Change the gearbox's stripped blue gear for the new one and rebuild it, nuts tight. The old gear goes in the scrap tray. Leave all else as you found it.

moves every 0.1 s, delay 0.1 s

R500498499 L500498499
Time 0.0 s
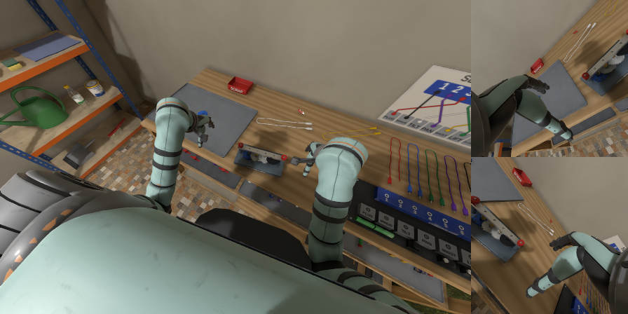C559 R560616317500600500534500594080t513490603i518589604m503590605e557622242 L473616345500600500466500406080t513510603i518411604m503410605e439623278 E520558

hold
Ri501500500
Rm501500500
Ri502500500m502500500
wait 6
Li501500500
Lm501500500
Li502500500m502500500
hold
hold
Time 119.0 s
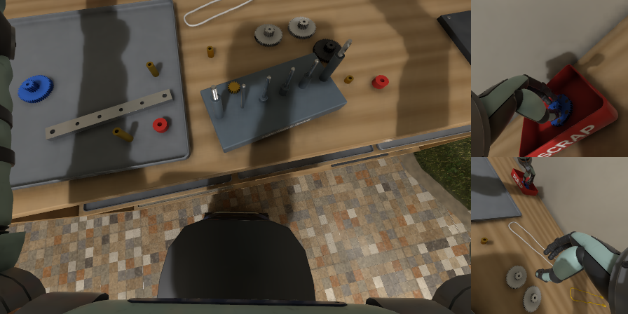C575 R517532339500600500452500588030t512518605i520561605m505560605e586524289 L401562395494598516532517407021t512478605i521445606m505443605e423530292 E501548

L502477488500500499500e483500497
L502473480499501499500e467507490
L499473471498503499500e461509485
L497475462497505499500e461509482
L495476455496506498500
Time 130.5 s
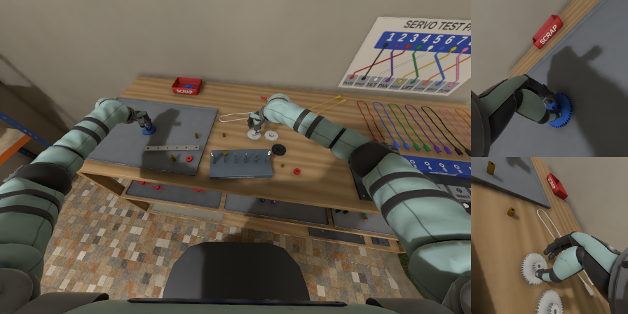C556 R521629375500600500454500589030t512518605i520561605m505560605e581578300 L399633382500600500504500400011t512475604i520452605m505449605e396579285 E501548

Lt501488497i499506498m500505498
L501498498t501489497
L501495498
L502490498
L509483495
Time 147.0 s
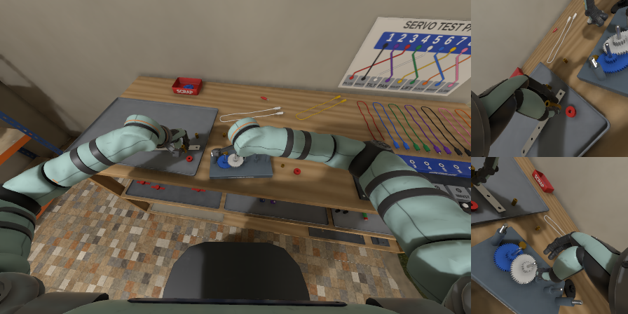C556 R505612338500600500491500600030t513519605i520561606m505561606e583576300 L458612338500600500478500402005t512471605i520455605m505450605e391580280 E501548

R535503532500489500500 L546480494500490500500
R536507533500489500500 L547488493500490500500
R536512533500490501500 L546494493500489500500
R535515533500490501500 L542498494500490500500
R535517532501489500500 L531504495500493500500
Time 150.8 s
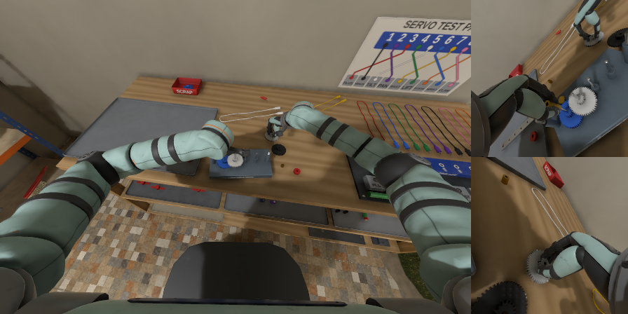C556 R541634374500600500454500589013t513523605i520548606m505549606e594579293 L490614334500600500504500400006t512471605i520454605m506450605e419584297 E501548

Rt501514496i499494498m500497498
hold
Rm500496498 L500501499
Rt501512497 L500505499
L499510499
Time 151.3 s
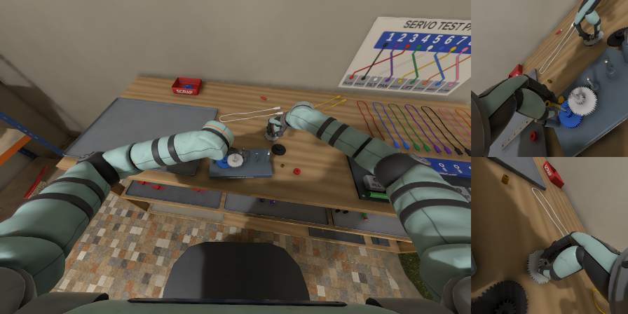C556 R541634374500600500454500589011t513525604i520548606m505550605e594579293 L491616334500600500504500400006t512471605i520454605m506450605e419584297 E501548

L499513499
L500513499
L500511499
L499507499
L500503499
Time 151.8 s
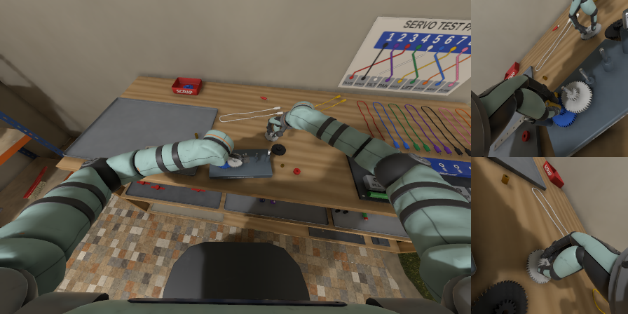C556 R541634374500600500454500589011t513525604i520548606m505550605e594579293 L490623334500600500504500400006t512471605i520454605m506451605e418588294 E501548

hold
hold
L499498499t501494498i500501499m499504498
Lt500498500i500501500m500501500
L500498499t500501500i500499500m500499500
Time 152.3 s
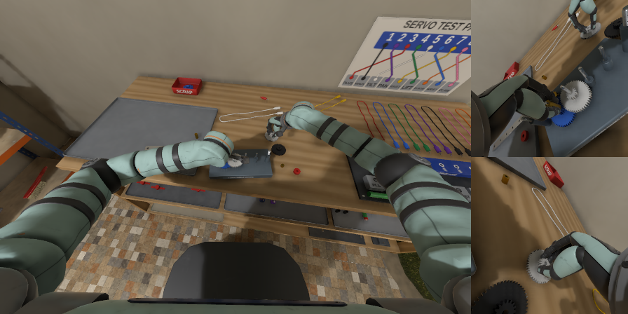C556 R541634374500600500454500589011t513525604i520548606m505550605e594579293 L490623334500600500504500400006t512471605i520454605m505450605e418588294 E501548

L500497499t500501500i500499500
R499496499 L500492499t500502500i500498500m500498500
R499491498 L499485499t500502500i500497500m500497500
R496481494500501500500 L499476499t500506500i500492500m500494500
R491472488500503500500 L499469500t500507500i500490500m500493500
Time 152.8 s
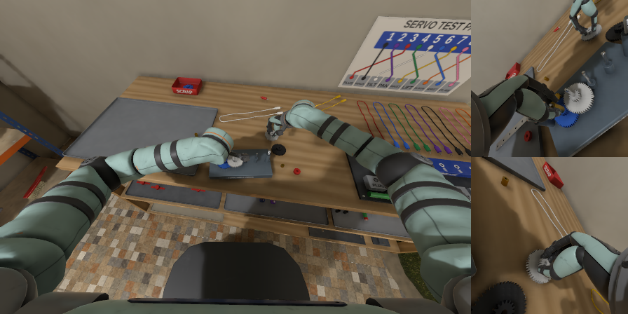C556 R541630372500600500455500589011t513526604i520548606m505550605e596578293 L490617334500600500504500400014t512475605i520450605m506447605e419585295 E501548

R483468478500507500500 L492471507500503500500
R476467470500509500500 L484477515500506500500t500503500
R472467466500510499500 L474488525500509500500i500498500
R471468465500511499500 L467498534500511500500
R470471464499511500500 L464508536500512499500
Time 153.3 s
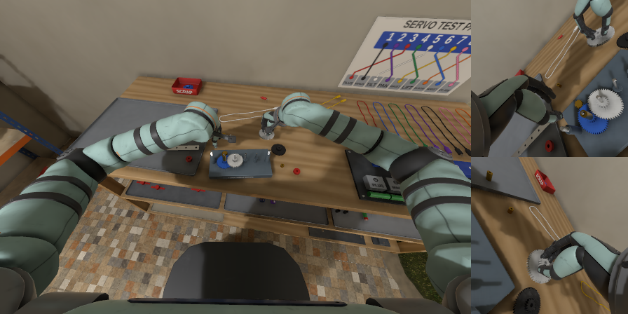C556 R528613357500600501471499596011t513526604i520548606m505550605e598573294 L480608345500600499491499400026t512480605i520442605m506441605e409579295 E501548

R470475463499511500500 L465516535501512499500
R469486461499512500500 L466521535501512500500
R469497461499512500500e475498513 L466522534501512500500
R474507467499510499500 L468523532501511500500
R481512475500507499500 L472522529501510500500
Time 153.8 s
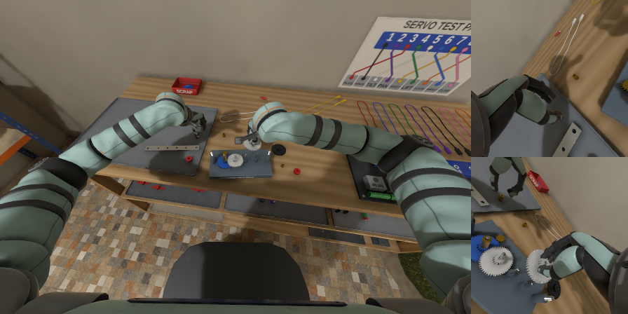C556 R513609338500600500492500600011t513526604i521548606m505550605e588571300 L462619365500600499468499405026t512480605i520442605m506441605e402580290 E501548

R490511486500504500500 L481518519501507500500
R497507494 L490512509501504500500
R501502498499500500500 L497506503
R501499499
hold
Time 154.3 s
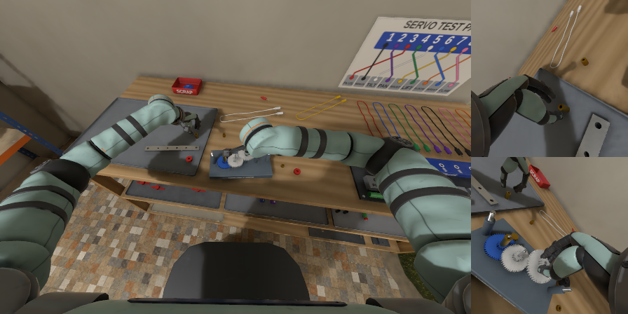C556 R510613334500600500495500600011t513526604i520548606m505550605e585574300 L456626371500600500461500408026t512480605i520442605m506441605e402581289 E501548

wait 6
R501499499 L501498499
hold
Rt502511497
hold
hold
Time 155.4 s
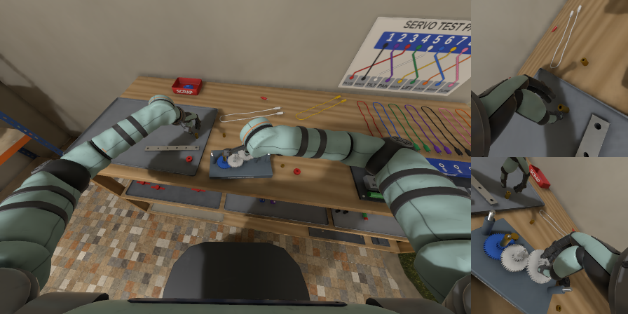C556 R510613334500600500495500600011t513526604i521548606m505550605e586574300 L456626371500600500461500408026t512480605i520442605m506441605e403581290 E501548

L502502498
R501499499 L502507498
R500500499 L502511498
R500501500 L501513498t501495500i500502501m500503500
R500502499 L500511499t501493500i500504501m500505500
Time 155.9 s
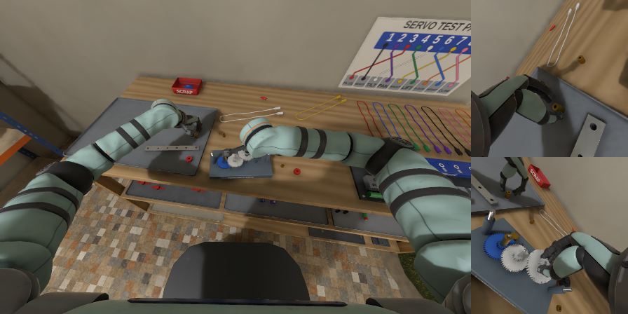C556 R510613335500600500495500600011t513526604i521548606m505550605e585574300 L457631370500600500461500408025t512480605i520442605m506442605e404584289 E501548

R500503499 L501507499t501493500i500505500m500505500
R500503499 Lt500494500i500507500m500506500
R501504499 Lt500494500i500507500m500506500
L500499500t500494500i500506500m500506500
Li500508499m500501499
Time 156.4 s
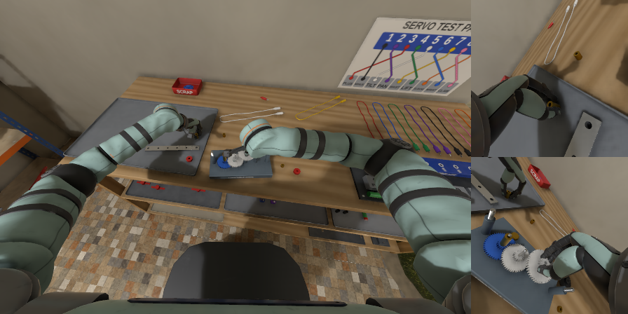C556 R510614335500600500495500600011t513526604i520548606m505550605e586575300 L457633371500600500461500408009t513471605i520451606m506449606e405585289 E501548

Lt500499499i500507499m500500499
Lt500494498i499502499m500503499
Lt500490496i499502498m499506498
Lt501488497m499507498
Lt501490497i499503499
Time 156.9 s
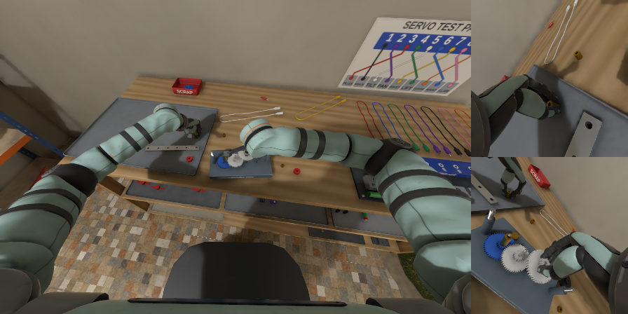C556 R510614335500600500495500600011t513525604i520548606m505550605e586575300 L457633371500600500461500408005t513470605i520453605m505449606e405585289 E501548

L500499500
hold
hold
R500502499
R500501500
R500500500
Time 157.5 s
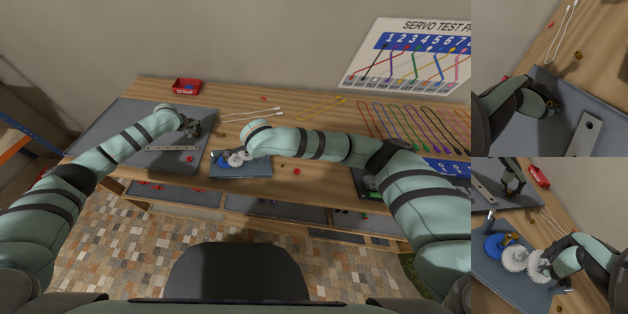C556 R510614335500600500495500600011t513526604i520548606m505550605e585575300 L457633371500600500461500408005t513469605i520453606m505450606e405585289 E501548

R500499498
R500498497 Lt500489496i499505498m500507497
R500498497 Lt499491497i499504498m500506497
R501498497 Li499504499m500506498
Li499503499
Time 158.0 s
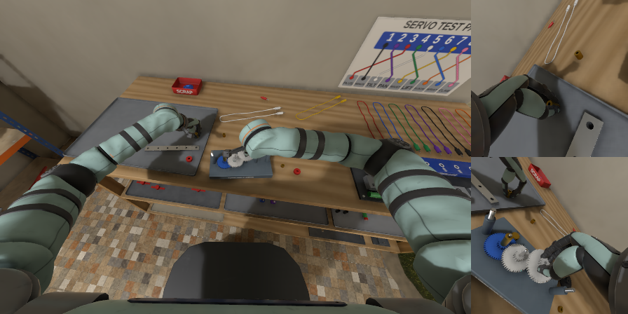C556 R510614334500600500495500600011t514526604i521549606m505550605e585575300 L457633370500600500461500408005t513470605i520454605m505450606e404585289 E501548

R502499498
hold
R502499499
R502499500
R501499500
